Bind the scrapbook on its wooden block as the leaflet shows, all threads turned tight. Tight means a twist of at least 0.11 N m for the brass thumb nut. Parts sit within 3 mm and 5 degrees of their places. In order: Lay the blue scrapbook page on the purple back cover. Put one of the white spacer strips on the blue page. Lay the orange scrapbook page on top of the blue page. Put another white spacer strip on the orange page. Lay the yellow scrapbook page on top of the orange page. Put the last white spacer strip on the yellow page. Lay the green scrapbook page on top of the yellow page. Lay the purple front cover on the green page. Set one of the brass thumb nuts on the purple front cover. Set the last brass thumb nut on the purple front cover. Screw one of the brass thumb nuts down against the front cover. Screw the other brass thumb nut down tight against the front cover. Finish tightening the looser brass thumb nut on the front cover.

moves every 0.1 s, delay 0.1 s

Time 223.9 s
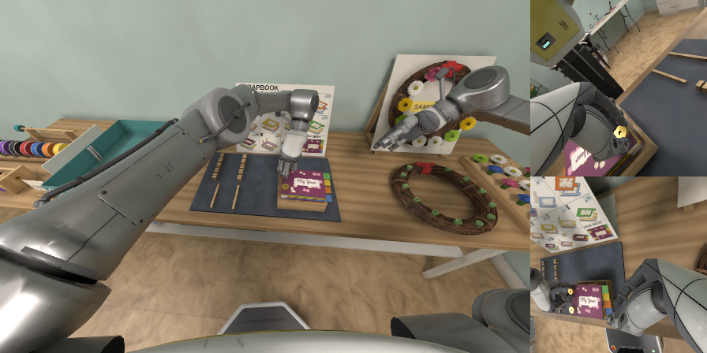C548 R587583358416535458505582557005t516535635i517566635m507547580r489544571e646545278 L519617364500600499534500594017t516466634i526434635m507432635r489453560e476546327 E497548

L499500498t501481494
L499499498500499500500t500490497i499505499m500505498
L499498498501498500500t500501500i500501500m500501500e502512500
L499497498500494500500i500499500m500499500e500513501
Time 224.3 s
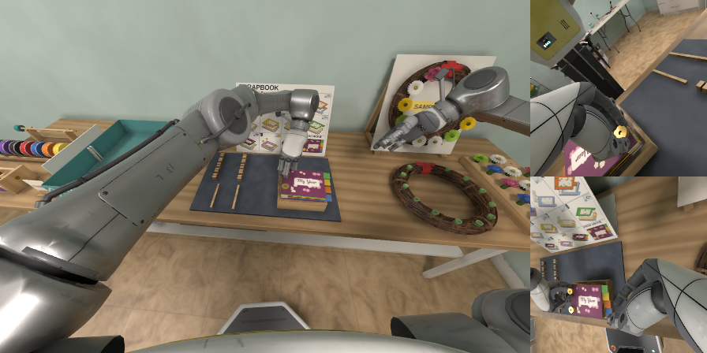C548 R587583358416535458505582557005t516535635i517566635m507547580r489544571e646545278 L519617364500600500533500594017t516466634i526434635m507432635r489453560e476547327 E497548

L499495498500486500500t500501500
L499494498500473500500t500501500i499500499m500500499
L498493498501458499500t500501500i500500499m500499500
L497494498500448499500t499503500i499498499m500496500
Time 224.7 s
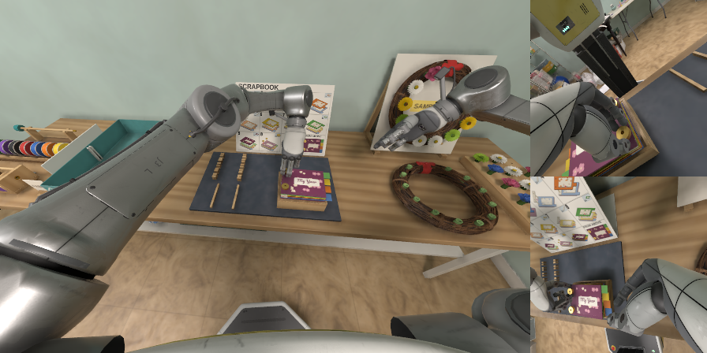C548 R587583358416535458505582557005t516535635i517566635m507547580r489544571e646545278 L519615364499600500504500600021t516468634i526431635m507430635r489453560e471547329 E497548

L497493498500445499500i500497500m500497500
L498495498500445499500r500501503
L499497498500445498500t500501500r500502506
L500498498500445498500i500499500r500503507
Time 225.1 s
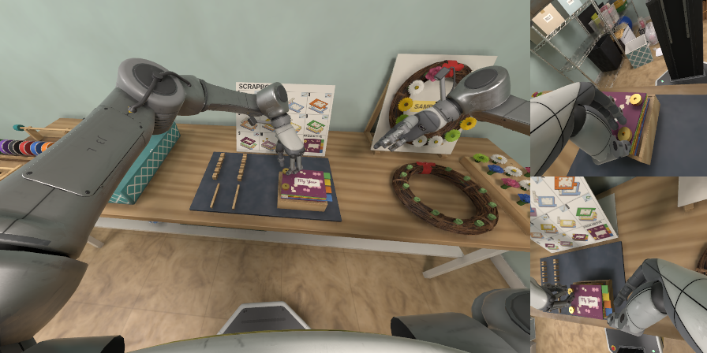C548 R587583358416535458505582557005t516535635i517566635m507547580r489544571e647545277 L519614364498600500431499572026t515470634i526429635m507427635r489454562e446538333 E497548

L499498498500445498500r500502507
L499498498501445498500r500501505
L499498498501444499500
L500498497500445499500
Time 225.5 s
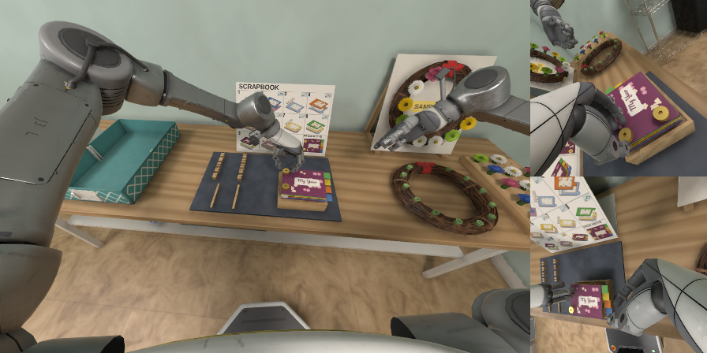C548 R587583358416535458505582557005t516535635i517566635m507547580r489544571e647545277 L520614364499600500400499499027t515471634i526428635m507427635r489457570e428526331 E497548

L501499497500445499500r500500501
L501499498501445499500e568441476
L499498501502445500500e573455473
L496499502502445502500e569471474
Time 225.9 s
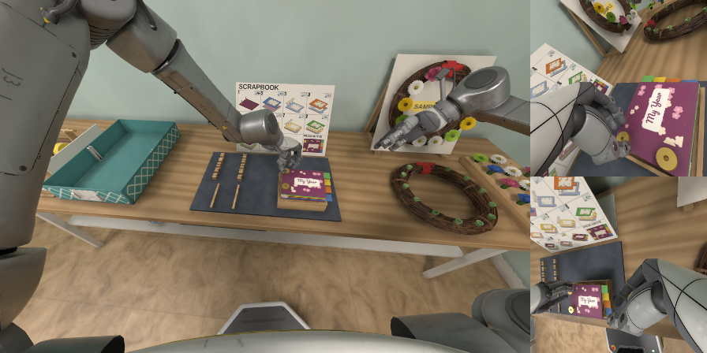C548 R587583358416535458505582557005t516535635i517566635m507547580r489544571e646545278 L521613363502600498432500426027t515471634i526428635m507427635r489457571e444501323 E497548

L495500501502444502500e561486478
L495502500502444502500e548502488
L496505499501445502500e530520503
L498507498500445502500e514537517
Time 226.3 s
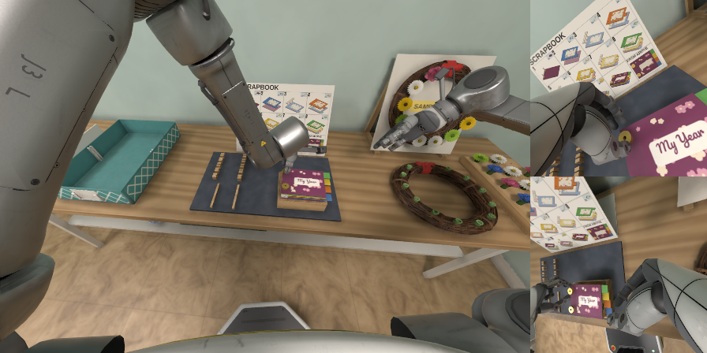C548 R587583358416535458505582557005t516535635i517566635m507547580r489544571e646545278 L520613365502600500508500400027t515471634i526428635m507427635r489457571e467493315 E497548

L498508497500445502500e506551524
L498507496500457502500e507544518
L499503496500479501500
L500500497
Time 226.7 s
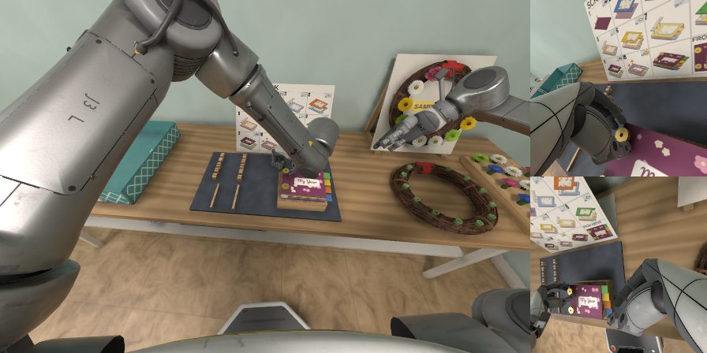C548 R587583358416535458505582557005t516535635i517566635m507547580r489544571e646545278 L519617364501600500569500427028t515471634i526428635m507427635r489457571e470509322 E497548

hold
hold
L499500500t501497500i500502500m500504500
L499501500t501495500i500504500m500505500
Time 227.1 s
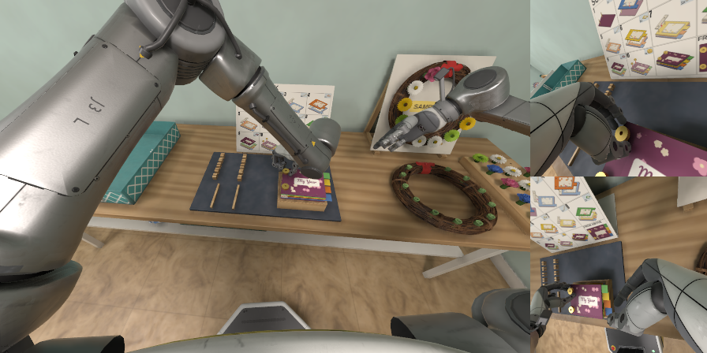C548 R587583358416535458505582557005t516535635i517566635m507547580r489544571e646545278 L519617364500600500570500428027t515471634i526428635m507427635r489457571e471510322 E497548

L499500499500501501500m500505500
L499499498500503501500t500501500i500504500m500505500
L499500499500509500500i500504501m500501500
L499500499500516500500i500504500
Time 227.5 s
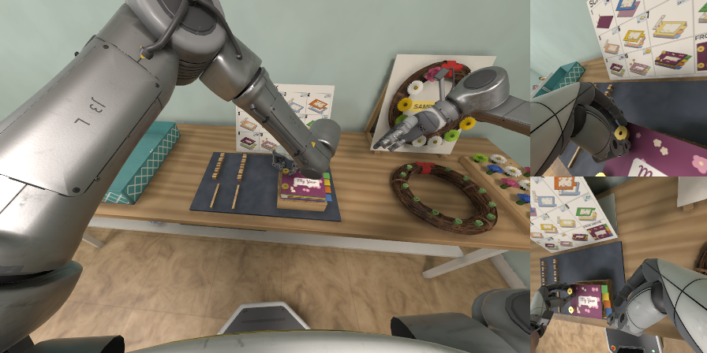C548 R587583358416535458505582557005t516535635i517566635m507547580r489544571e646545278 L519617364499600500567501426021t515469634i526433635m507432636r489457571e471511322 E497548

L499500499500532500500i500505500e469503510
L499500498500547499500t500499500i500503500m500501500
L498500498500554499500t501492498i499504498m500505498r500500499
L498500498500555499500t502484496i498507497m499508497r500500497
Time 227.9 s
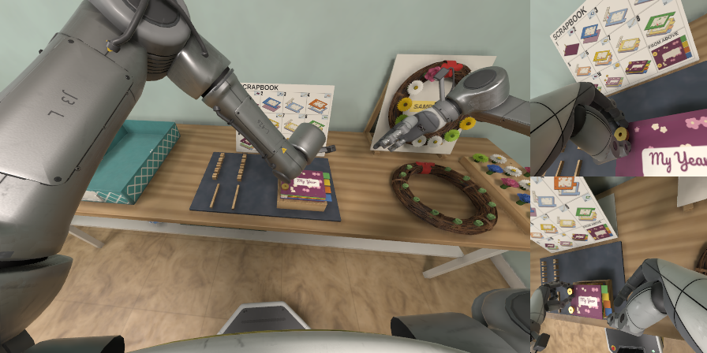C548 R587583358416535458505582557005t516535635i517566635m507547580r489544571e646545278 L519617364499600501520501402020t515471634i526436636m507433636r489457571e459510325 E497548

L498500498499556499500t502479494i498510496m499510496e448508506
L498500498499556499500t502480494r500500497
L498500499500556499500t501481494r500500497e464507501
L497500499500555499500t501481494r500500497
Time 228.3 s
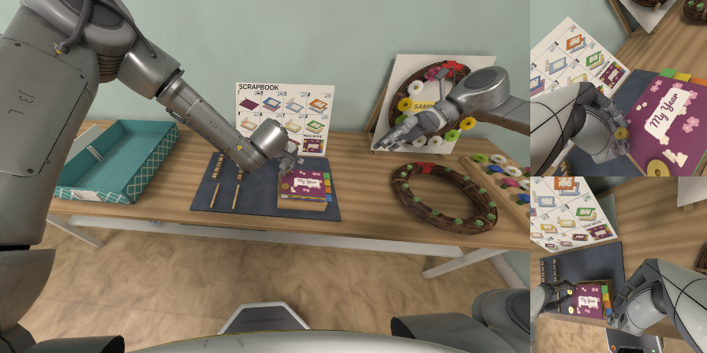C548 R587583358416535458505582557005t516535635i517566635m507547580r489544571e646545278 L520617364499600500442500419016t516468634i526436635m506434635r489456568e438511328 E497548

L498500500500555499500t501481494r500500497
L498500500499556499500t501482494r500499497
L498500500499556500500t501481494r500499497e522510505
L498500501499555500500t501481494r500499497
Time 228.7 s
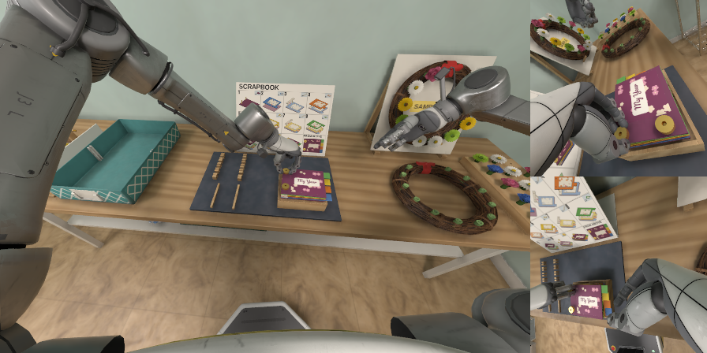C548 R587583358416535458505582557005t516535635i517566635m507547580r489544571e647545278 L520617364500600501401500488016t516468634i526437635m506434635r489456564e435511328 E497548

L498499500499556500500t501481494e528533511
L499500500500556500500t501481494r500499498e527546512
L499500501500555501500t501481494e533554510
L499500501500555501500t501481494r500498499e544554505
